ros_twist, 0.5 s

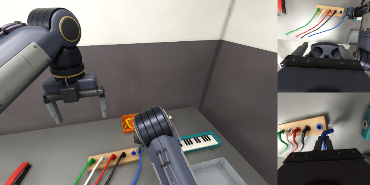R 520 -128 940, -6 30 -95, -12 -95 -29, 14. L 370 75 1376, 0 0 -100, 0 -100 0, 110. Base. Camera 61 -20 1627, 83 -19 -53, -22 -98 0

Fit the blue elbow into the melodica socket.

right_twist: {linear: {x: -0.003, y: -0.036, z: 0.005}, angular: {x: -0.61, y: 0.19, z: 0.20}}
right_gripper: {position: 0.000}
left_twist: {linear: {x: 0.000, y: 0.001, z: 0.000}, angular: {x: 0.00, y: 0.00, z: 0.00}}
left_gripper: {position: 0.110}
cmd_vel: {linear: {x: 0.000, y: 0.000}, angular: {z: 0.000}}
